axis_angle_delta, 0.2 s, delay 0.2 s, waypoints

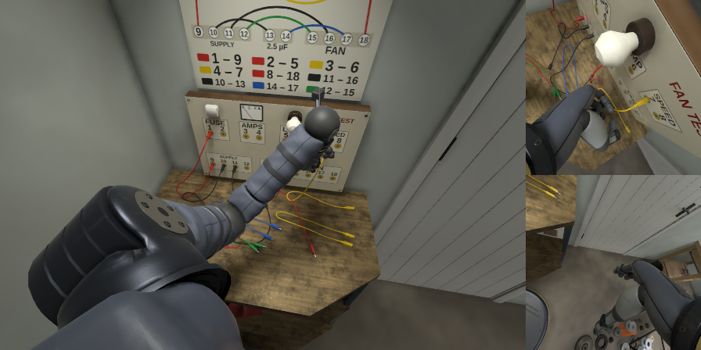R 358 -195 160, -14 -6 -99, 98 10 -14, 96, tips 15 -12 123, 21 106 124, 4 106 125, -13 107 122, -28 104 102. L 575 336 264, 70 -22 -68, 36 -71 61, 5, tips 15 -33 105, 18 -62 108, 6 -44 66, -10 -42 58, -22 -41 53. Base. Head 49 46. Camera 100 59 729, 46 53 -71, 76 -65 0

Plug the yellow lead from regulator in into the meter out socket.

right position: 0.2 0.2 0.0; rotation: -0.78 0.62 0.04 0.1; thumb: 0.0 0.0 0.0; ring: 0.0 0.0 0.0
left position: -3.0 -3.6 -1.3; rotation: 0.29 0.41 -0.86 15.2; gripper: 0.6; thumb: 0.1 0.1 0.1; index: 0.0 -0.1 0.0; middle: 0.0 0.1 0.8; ring: 0.0 0.1 0.6; little: 0.1 0.2 0.6
base: 0.0 0.0 -0.1
head: -0.1 0.0
